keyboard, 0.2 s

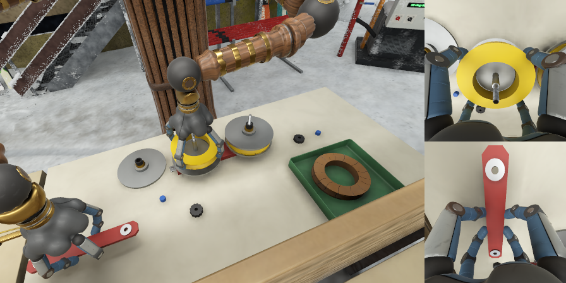R -365 562 179, 0 100 0, 42 0 91, 52, tips 0 -37 177, 34 3 176, 3 34 176, -34 -3 176. L -92 535 489, -3 100 9, 42 -7 91, 157, tips 0 90 180, 88 1 179, 0 -87 179, -89 1 179. Base. Camera 627, -4 73 69, 100 6 0

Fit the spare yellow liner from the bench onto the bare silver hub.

R> x15 L> a1 f2 w2 x15
